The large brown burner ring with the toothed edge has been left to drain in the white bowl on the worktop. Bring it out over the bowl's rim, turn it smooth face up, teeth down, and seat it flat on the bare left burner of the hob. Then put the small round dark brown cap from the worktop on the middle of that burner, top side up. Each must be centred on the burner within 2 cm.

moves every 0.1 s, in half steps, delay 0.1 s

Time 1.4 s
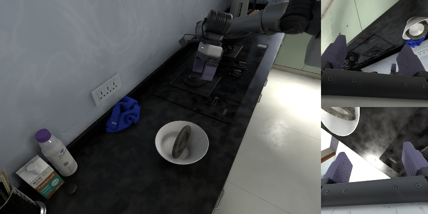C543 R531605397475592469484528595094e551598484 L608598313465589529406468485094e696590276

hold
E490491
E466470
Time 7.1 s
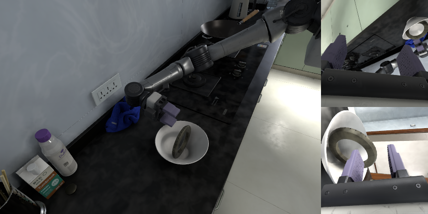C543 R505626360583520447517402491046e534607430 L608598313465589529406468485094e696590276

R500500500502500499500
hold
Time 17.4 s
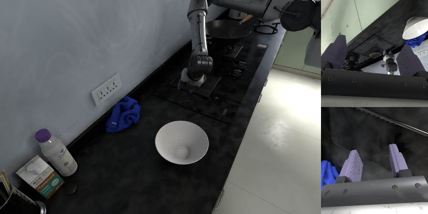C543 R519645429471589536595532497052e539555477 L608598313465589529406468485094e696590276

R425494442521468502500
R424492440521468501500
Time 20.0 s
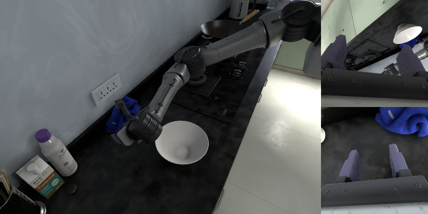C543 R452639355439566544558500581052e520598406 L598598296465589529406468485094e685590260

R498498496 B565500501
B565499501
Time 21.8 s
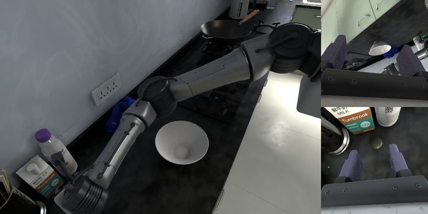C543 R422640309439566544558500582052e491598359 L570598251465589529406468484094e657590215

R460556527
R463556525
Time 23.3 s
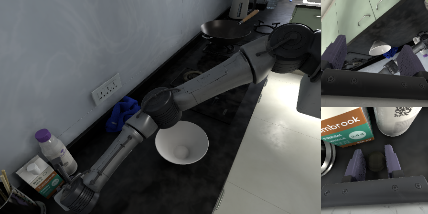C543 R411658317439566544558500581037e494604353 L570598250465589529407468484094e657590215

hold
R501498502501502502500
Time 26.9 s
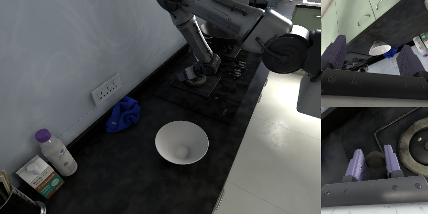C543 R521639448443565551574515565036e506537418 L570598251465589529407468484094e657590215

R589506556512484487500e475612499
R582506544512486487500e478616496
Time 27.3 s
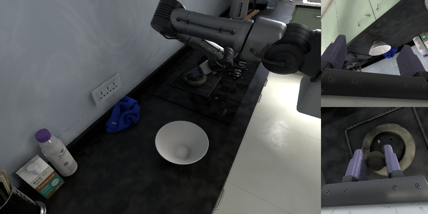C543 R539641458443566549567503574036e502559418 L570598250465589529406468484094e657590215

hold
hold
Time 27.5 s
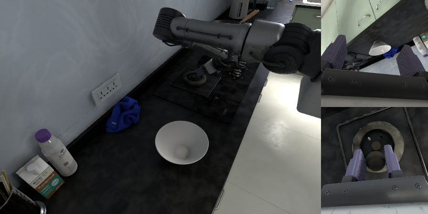C543 R543641460443566549565500576036e502567420 L570598251465589529406468484094e657590215

R497500499
hold
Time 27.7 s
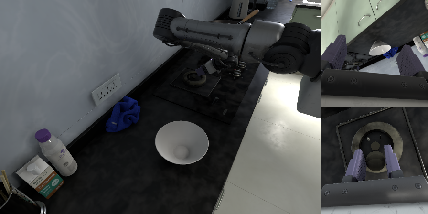C543 R543641460443566549565500576036e502567420 L570598251465589529407468484094e657590215

R496504504
R486510512
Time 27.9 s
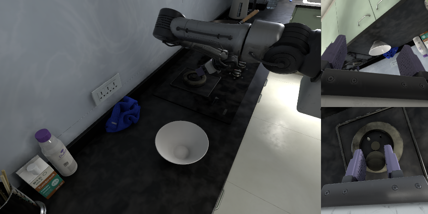C543 R543641460443566550566500576036e502567420 L570598251465589529406468484094e657590215

R476516519
R470522524
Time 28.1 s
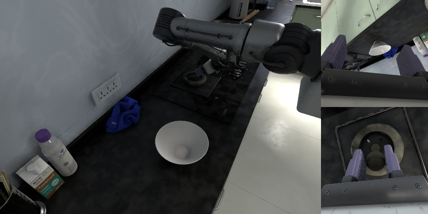C543 R541642462443566550565500576036e502567420 L570598251465589529406468484094e657590215

R471526523
R479526517
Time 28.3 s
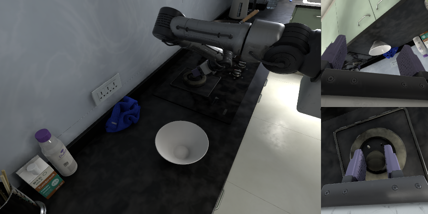C543 R538645465443566549565500576036e502566419 L570598251465589529407468484094e657590215

R489522510
R497518504
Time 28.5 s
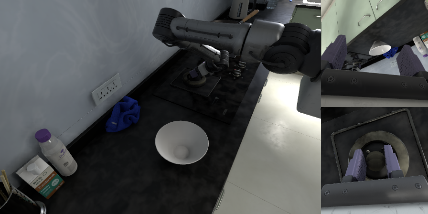C543 R536648466443566549565500576036e502567419 L570598251465589529407468484094e657590215

R500514500
R500510500
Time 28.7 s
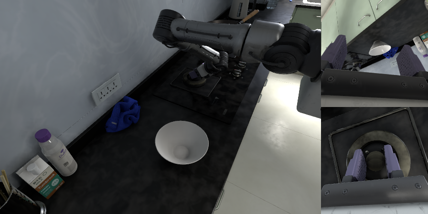C543 R536650467443566549565500576036e502568420 L570598251465589529406468484094e657590215

R500506500
hold
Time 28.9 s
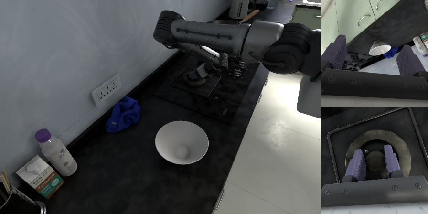C543 R536650467443566550565500576036e502569420 L570598251465589529407468484094e657590215

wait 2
R502500499
hold
R500500500
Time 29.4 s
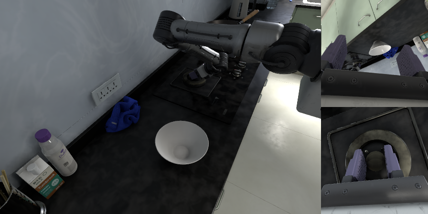C543 R536650467443566550565500576036e502569420 L570598251465589529407468484094e657590215

hold
R500500500
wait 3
R500500500500500500510
hold
hold
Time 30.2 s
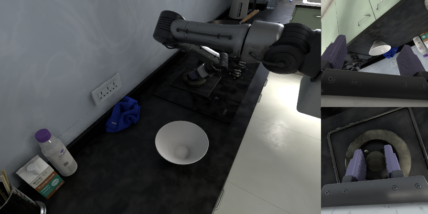C543 R536650466443566550565500576036e502569420 L570598251465589529407468484094e657590215

hold
hold
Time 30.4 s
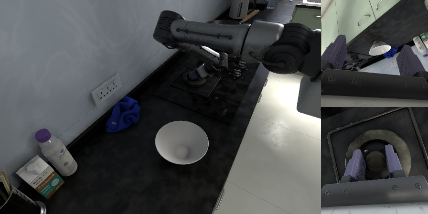C543 R536650466443566549565500576044e502569420 L570598251465589529406468484094e657590215

hold
R500498500
R500488500
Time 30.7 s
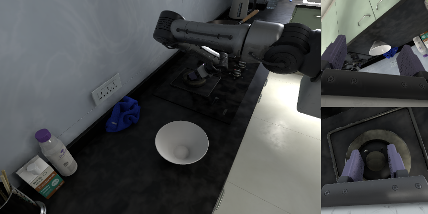C543 R536650466443566550565500576046e502569420 L570598251465589529407468484094e657590215

R501474502499500498500
R503454501496502496500
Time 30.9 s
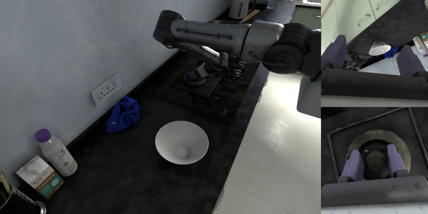C543 R536649466443566550565500576046e502569420 L570598251465589529406468484094e657590215

R508438503491504491500
R516424505485506483500
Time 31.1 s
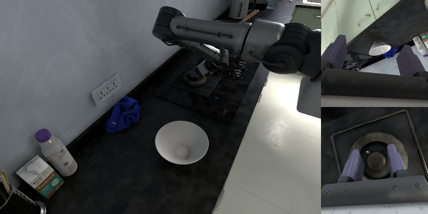C543 R536645467444567549566500575046e502564419 L570598251465589529406468484094e657590215

R526418507480506479500e490432471
R534416510478508478500e485454465
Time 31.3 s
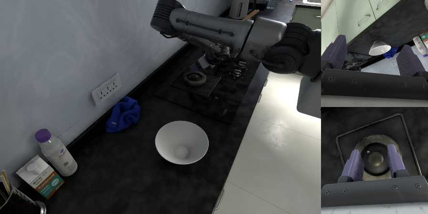C543 R538637467449573546568500574046e501556417 L570598251465589529407468484094e657590215

R539420512478510478500e487476470
R537434511481508480500e490494480
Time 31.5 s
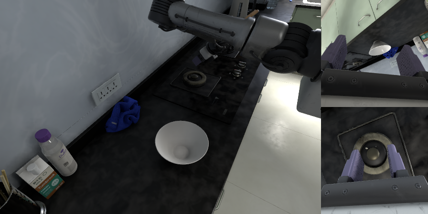C543 R541628468457580541570500572046e499551413 L570598251465589529407468484094e657589215

R526454507486506485500e495506489
R513478504e495508494
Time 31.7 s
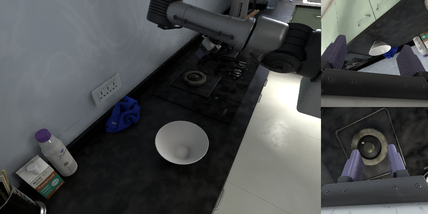C543 R545620469464586537572500569046e498550411 L570598251465589529406468484094e657590215

hold
hold
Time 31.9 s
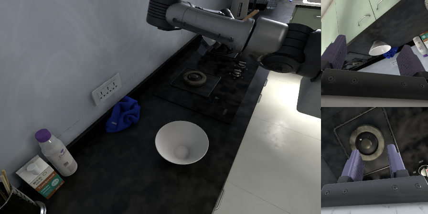C543 R547617470468588534573500568046e498550410 L570598251465589529407468484094e657590215

R500500500
hold
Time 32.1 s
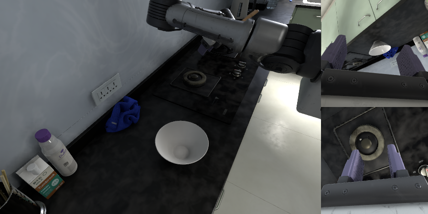C543 R547617470468588534573500568046e498551410 L570598250465589529407468484094e657590215

hold
hold
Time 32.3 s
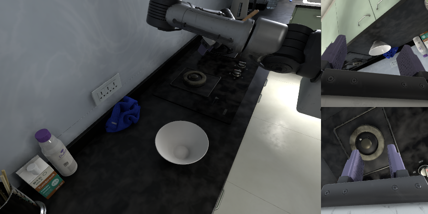C543 R547617470468588534573500568046e498551410 L570598251465589529407468484094e657590215

hold
hold
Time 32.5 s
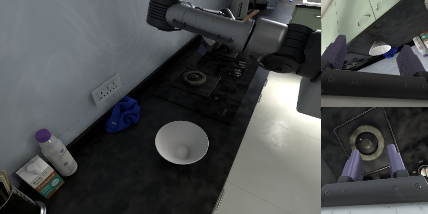C543 R547617470468588534573500568046e498551410 L570598251465589529407468484094e657590215

hold
hold
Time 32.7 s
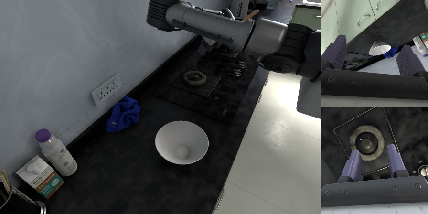C543 R547617470468588534573500568046e498551410 L570598251465589529406468484094e657590215

done
